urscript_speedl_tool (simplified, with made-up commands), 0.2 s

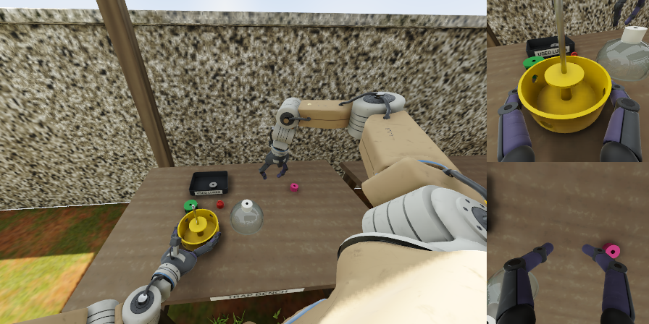R 126 459 546, -5 98 21, 98 0 19, 46, tips 0 -32 146, 0 31 147. L -150 505 312, 23 29 93, 97 0 -24, 126, tips 0 67 147, 0 -75 146. Base. Head -41 35. Camera 542, 0 58 82, 100 0 0

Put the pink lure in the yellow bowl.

right: speedl(in_tool([-0.048, 0.232, -0.004, 0.00, 0.00, 0.00]), a=5)
right: rq_move(161)
right: set_thumb([0.000, 0.000, 0.000])
right: set_index([0.000, 0.000, 0.000])
left: speedl(in_tool([0.000, 0.000, 0.000, 0.00, 0.00, 0.00]), a=5)
left: rq_move(31)
left: set_thumb([0.000, 0.000, 0.000])
left: set_index([0.000, 0.000, 0.000])
set_base([0.000, 0.000, 0.00])
set_head([0.00, 0.00])
